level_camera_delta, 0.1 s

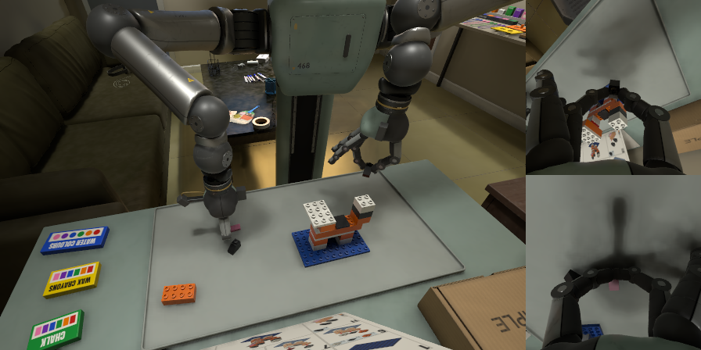R -107 550 434, 0 100 -1, -19 1 98, 0, tips 0 -8 128, 23 102 129, 0 5 130, -23 103 129. L 238 403 498, -5 100 2, 88 6 -47, 9, tips 0 14 144, 23 -89 140, 0 -12 146, -23 -82 144. Base. Camera 560, -2 65 76, 100 3 0

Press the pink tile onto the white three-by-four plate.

R497499500500500500500t500501499i500494505m500495498r500494505 L500500499500500500491t500477489i500500500m500537476r500500500 B500500500
